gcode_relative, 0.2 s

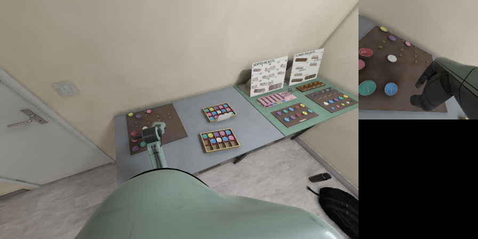R 536 -37 929, 1 -2 -100, 92 -38 2, 11, tips 19 35 149, 21 77 150, 8 53 90, -13 48 80. Base. Head -20 52. Camera 101 -26 1635, 58 -21 -79, -34 -94 0

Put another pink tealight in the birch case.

G91 G1 X17.0 Y45.8 Z-1.0 A0.6 B0.2 C3.0 S11.5
